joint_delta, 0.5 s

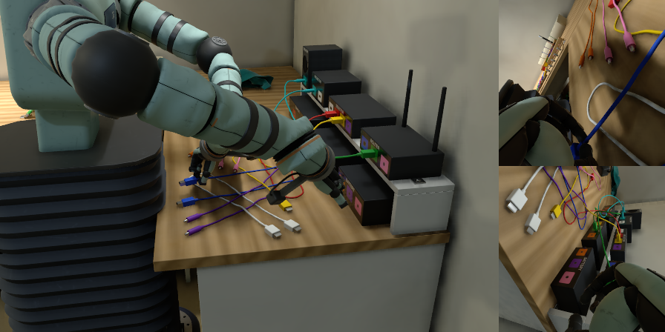R joints 54 88 -75 106 125 -13 -91, 504 -340 119, 61 -11 -79, 18 98 0, 8, tips 15 24 90, 15 54 91, 5 36 62. L joints 77 -2 -92 74 151 -136 -111, 252 -40 28, -30 0 -95, 32 -94 -10, 0, tips 14 -30 90, 16 -44 91, 6 -37 54. Torso joints 265. Base. Camera 233 -1032 531, 13 90 -43, 99 -15 -2

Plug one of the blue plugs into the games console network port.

R423475578467581424418500t499499500i500500500m500500500 L512541513533522521520500t501494497i501506496m500500499 B500500500
